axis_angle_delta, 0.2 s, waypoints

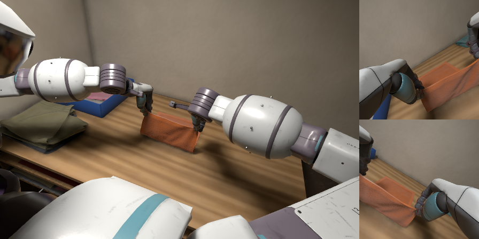R 695 -114 161, 15 7 -99, 99 3 15, 0, tips 21 56 152, 30 70 154, 6 57 153. L 698 121 166, 16 -7 -98, -99 3 -16, 0, tips 23 -47 154, 31 -64 155, 7 -59 154. Base. Camera 19 -249 683, 77 24 -58, 36 -93 9

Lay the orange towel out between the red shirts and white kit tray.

right position: -1.5 0.0 -1.6; rotation: -0.08 1.00 -0.01 1.6; thumb: 0.5 2.9 -1.5; index: -0.1 -2.2 -1.0; middle: 0.1 -0.8 -0.5
left position: -1.5 -0.1 -1.7; rotation: -0.11 0.99 0.00 1.6; gripper: 0.0; thumb: 0.3 -3.7 -1.7; index: -0.3 2.8 -1.3; middle: 0.0 1.0 -0.6
base: 0.0 0.0 0.0
